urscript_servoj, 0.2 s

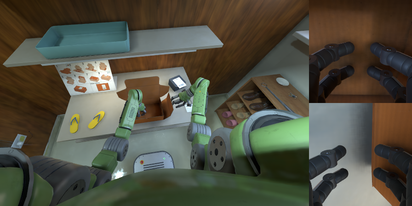R joints 23 0 37 65 154 148 18, 482 -224 88, 0 57 -82, 0 82 57, 37, tips 18 -26 146, 18 26 147, -18 26 147, -18 -26 147. L joints -20 -4 41 60 139 119 69, 480 57 16, 0 1 -100, -1 100 1, 20, tips 19 20 145, 18 -16 145, -18 -16 145, -18 18 145. Torso joints 762. Base. Camera 97 -10 793, 51 -7 -86, -14 -99 0
servoj([0.3951, 0.0041, 0.6417, 1.1362, 2.6900, 2.5860, 0.3108]) # right
rq_move(181) # right
set_thumb([0.018, -0.026, 0.146]) # right
set_index([0.018, 0.026, 0.147]) # right
set_middle([-0.018, 0.026, 0.147]) # right
set_ring([-0.018, -0.026, 0.147]) # right
servoj([-0.3418, -0.0745, 0.7117, 1.0544, 2.4235, 2.0854, 1.2110]) # left
rq_move(215) # left
set_thumb([0.019, 0.020, 0.145]) # left
set_index([0.018, -0.016, 0.145]) # left
set_middle([-0.018, -0.016, 0.145]) # left
set_ring([-0.018, 0.018, 0.145]) # left
set_torso([0.762])
set_base([0.000, 0.000, 0.0000])

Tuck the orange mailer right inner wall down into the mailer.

servoj([0.3196, -0.0277, 0.6284, 1.2120, 2.7374, 2.5502, 0.4259]) # right
rq_move(180) # right
set_index([0.018, 0.027, 0.147]) # right
set_ring([-0.018, -0.027, 0.146]) # right
servoj([-0.3374, -0.0716, 0.6930, 1.0521, 2.4455, 2.0586, 1.2206]) # left
rq_move(208) # left
set_thumb([0.018, 0.019, 0.146]) # left
set_index([0.018, -0.019, 0.146]) # left
set_middle([-0.018, -0.019, 0.146]) # left
set_ring([-0.018, 0.019, 0.146]) # left
set_base([0.000, 0.000, -0.0001])
